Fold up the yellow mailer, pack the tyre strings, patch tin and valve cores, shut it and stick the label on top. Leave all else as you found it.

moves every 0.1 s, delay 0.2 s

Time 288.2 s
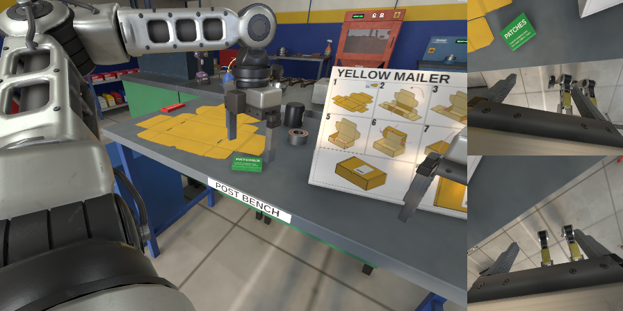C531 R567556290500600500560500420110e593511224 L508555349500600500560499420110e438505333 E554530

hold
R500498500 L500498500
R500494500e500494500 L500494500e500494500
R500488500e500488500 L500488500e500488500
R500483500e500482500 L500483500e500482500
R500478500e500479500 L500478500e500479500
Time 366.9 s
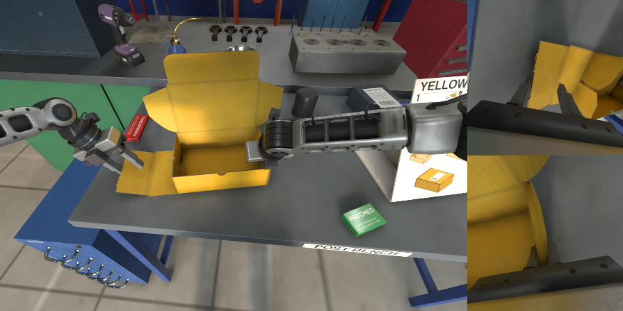C549 R520623353494587549599500512009e585546302 L431620341540591505591459510051e385547274 E500549

L507491503
L506494503
L505497502
L503499502
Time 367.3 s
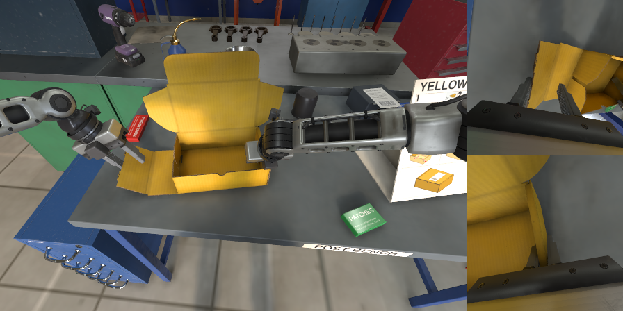C549 R520623353494587549599500512009e584546302 L433614341540591505591459510051e384544275 E500549

L502501502
hold
hold
L501502503499500500460
L501503503499500500460
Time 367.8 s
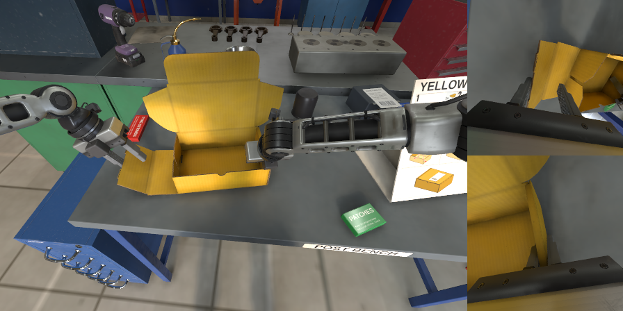C549 R520623353494587549599500512009e584546302 L434613341540591505591459511051e384544275 E500549

L501503503500500500461
hold
hold
hold
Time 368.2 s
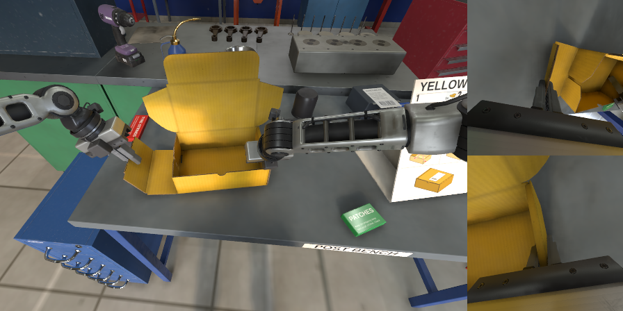C549 R520623353494587549599500512009e584546301 L436613341541591505590458510003e385544275 E500549

hold
hold
L496501502
L496499502
L498494502499500504500
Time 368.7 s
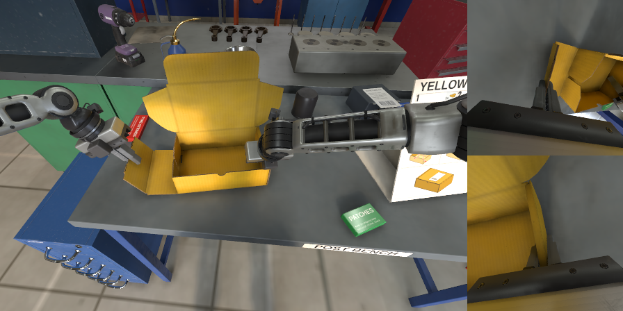C549 R520623353494587549599500512009e584546301 L436613341542591505590458510003e385544275 E500549

L502488502499500506500
L508482503498500510500
L514479504498500514500
L521478505498501516500
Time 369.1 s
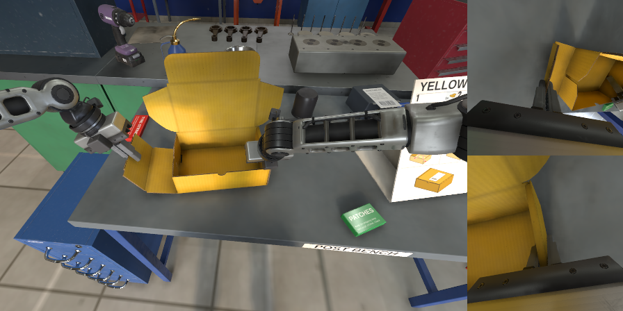C549 R520623353494587549599500512009e585546301 L437609341538593505592462511003e385543276 E500549

L526479506498501517500
L531482506498501517500e530483532
L533486506497500518500
L531490506498500517500
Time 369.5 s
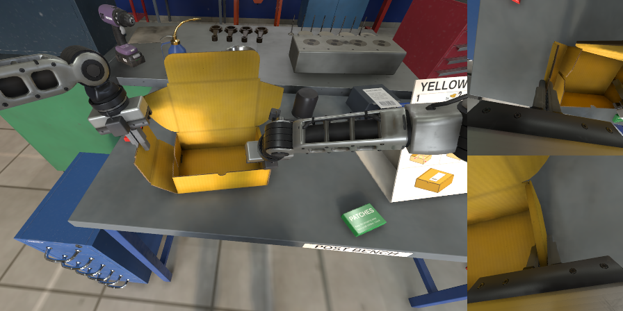C549 R520623353494587549599500512009e585546301 L446599342513599502598486512003e392537285 E500549

L528495506498501514500
L515500504499501505500
L497503502500501493500
L481506500501500484500
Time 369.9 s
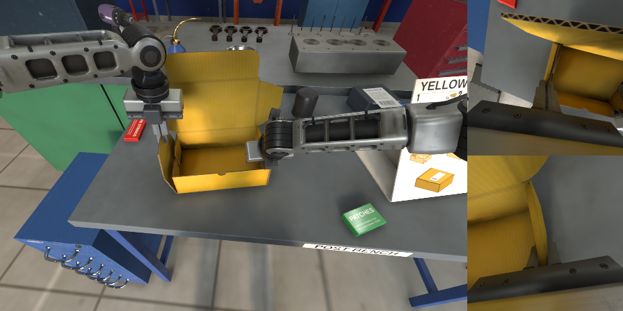C549 R520623353494587549599500512009e584546301 L458595344490599499599510512003e408531298 E500549

L473509499502500481500
L472513499502500481500
L473516499502500481500
L480514500501500486500
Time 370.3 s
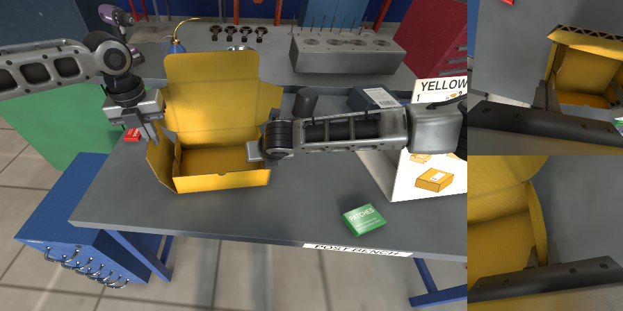C549 R520623353494587549599500512009e585546301 L450597343512599502599488512003e397534291 E500549

L490508502500500494500
hold
hold
L500502503499500500538
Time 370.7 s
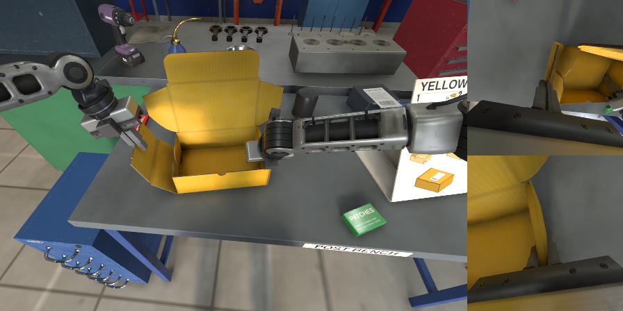C549 R520623353494587549599500512009e585546301 L443601342529596504595471511003e388539281 E500549

hold
L500501502
hold
hold
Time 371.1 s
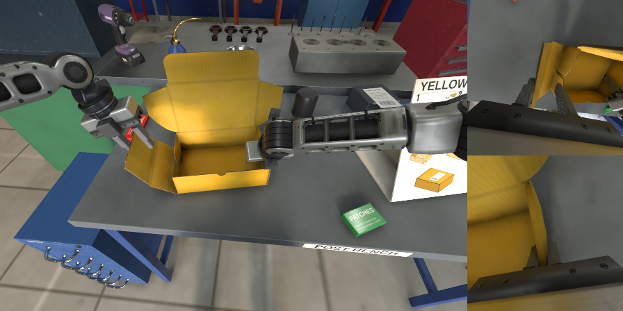C549 R520623353494587549599500512009e584546301 L443601342529596504595471512041e388539281 E500549

L500500502
L499497502
L495486501500500498500
L489476500501500495500e490489489
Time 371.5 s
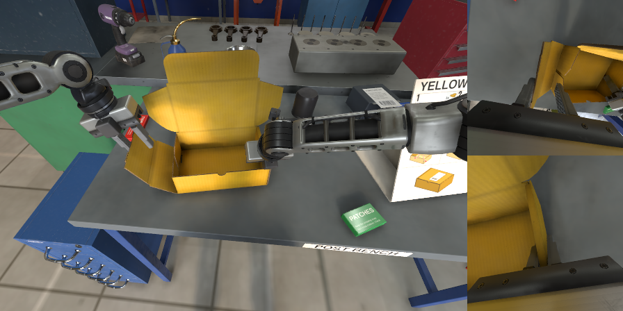C549 R520623353494587549599500512009e584546302 L443600342529596504595471511041e388538281 E500549

L476480499502500494500
L465493498502499494500
L459510498503498494500
L462522500504499495500
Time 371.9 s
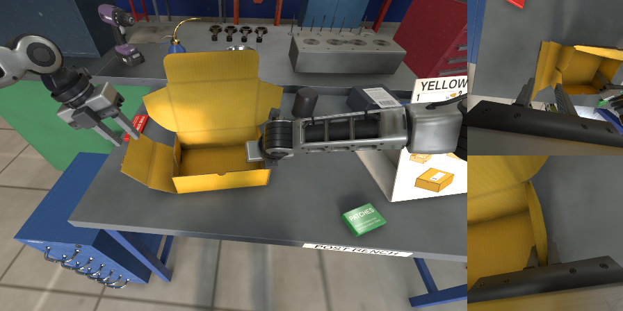C549 R520623353494587549599500512009e584546302 L436592341535594506593465511041e384535276 E500549

L475535504503499496500
L491544508502499496500
L508547509502499494500
L519543508502499491500
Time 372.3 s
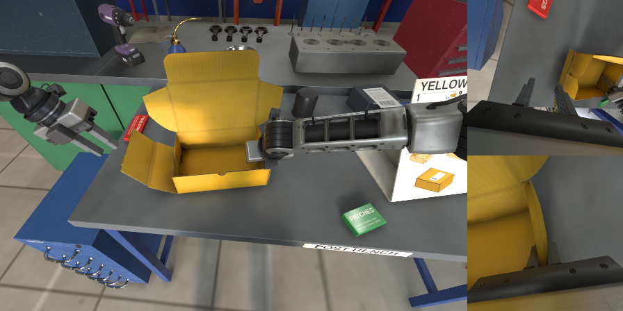C549 R520623353494587549599500512009e585546302 L423602340542590511590457511041e379538267 E500549

L523535506502499491500
L522526505502499492500e507512507
L519513504502499495500
L517501504502499499500
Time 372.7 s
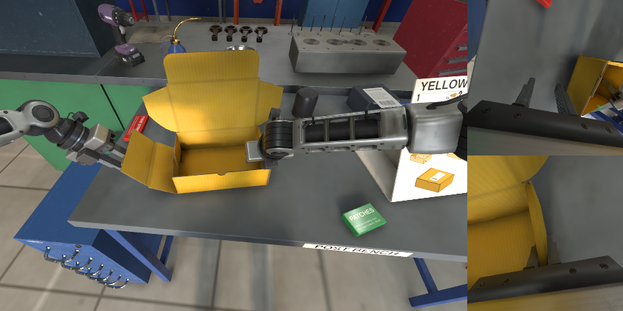C549 R520623353494587549599500512009e585546301 L430618343552584515584446510041e382547270 E500549

L514492503502498501500
L513487504503497501500
L514486504505496501500
L518487505507495501500
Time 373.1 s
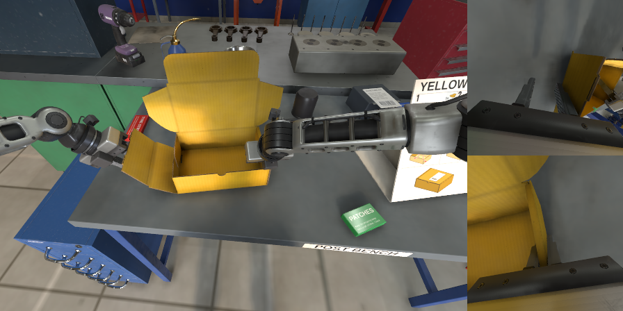C549 R520623353494587549599500512009e584546302 L437618343553582519582444510041e383547271 E500549

L521487505509494501500
L524486505510493501500
L527486505511493501500
L529488505511493501500
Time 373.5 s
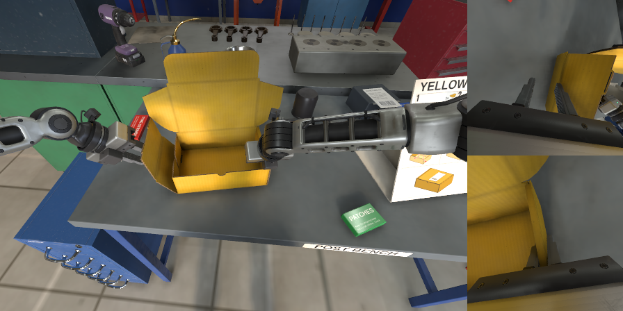C549 R520623353494587549599500512009e584546302 L444611344550580533583445510040e381545269 E500549

L528497504511492502500
L527505505510493503500
L523511504505496507500
L522514504500499511500e518508524
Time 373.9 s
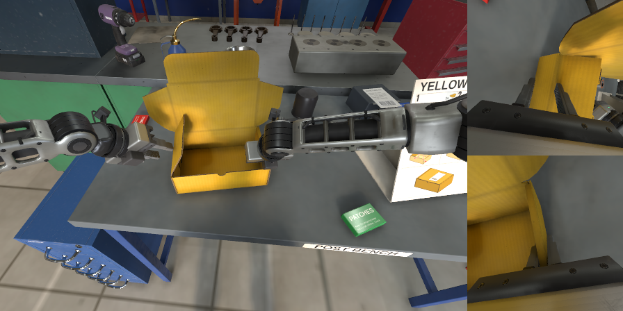C549 R520623353494587549599500512009e585546302 L456607346543574552583445510040e382545270 E500549

R503522501 L521518503497501514500e521507527
L510520504497500517500e521505525
R503522501 L501517502497500518500e519504521
L498516502497500519500
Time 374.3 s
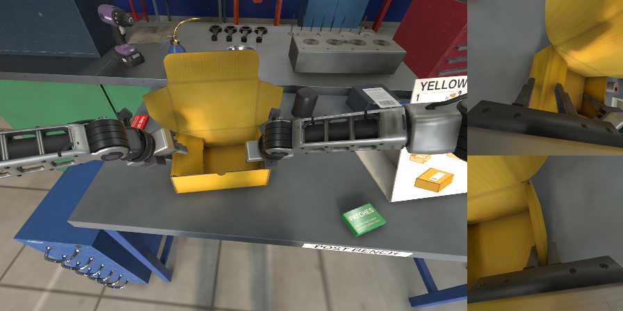C549 R520623353494587549599500511009e584546301 L463611346529579554591459510041e388548278 E500549

L497516502497499519500
L495516502497499518500
L493515502497500516500
L493515502497500513500
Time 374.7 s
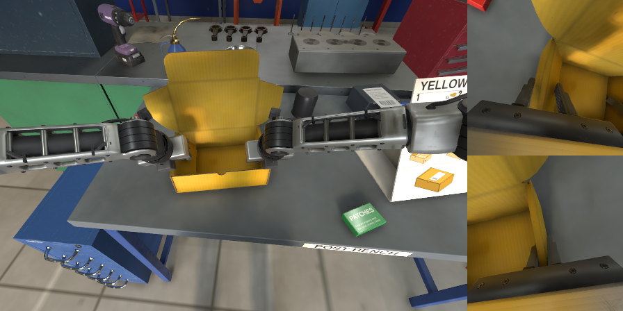C549 R520623353494587549599500511009e584546302 L463616346507585552598484512041e396550286 E500549

L494514501498499508500
L495512501
L497508501499500501500
hold
